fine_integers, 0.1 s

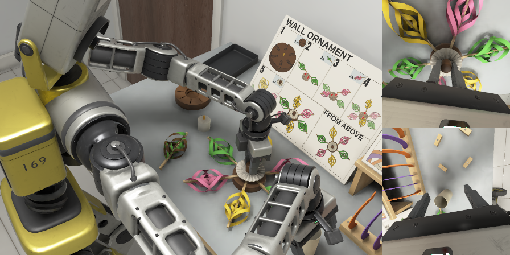R 373 -437 134, 28 -18 -94, -96 -14 -25, 84. L 433 -147 58, 0 0 -100, -33 -95 0, 25. Base. Camera -127 -742 974, 38 61 -70, 85 -53 0
37319,-43673,13360,-22754,20324,-5144,8361,43259,-14680,5801,30961,-5201,21,2467,0,0,0

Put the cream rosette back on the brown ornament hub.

37315,-43680,13357,-22751,20325,-5142,8361,43259,-14675,5096,30951,-5204,27,34,-3,-1,0
